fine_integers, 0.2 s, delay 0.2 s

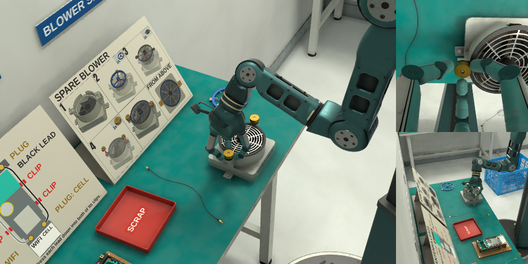R 342 181 94, 0 0 -100, -8 -100 0, 30, tips 0 -23 153, 20 12 153, -20 11 152. Camera -400 712 1076, 61 -36 -70, -57 -82 -7
34176,18128,9415,31340,-1317,-51,2956,0,-2337,15270,2008,1159,15255,-1966,1135,15206

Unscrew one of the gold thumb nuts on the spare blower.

34143,18125,9412,31341,-1271,-44,2437,0,-1937,15269,1607,959,15255,-1666,1035,15306
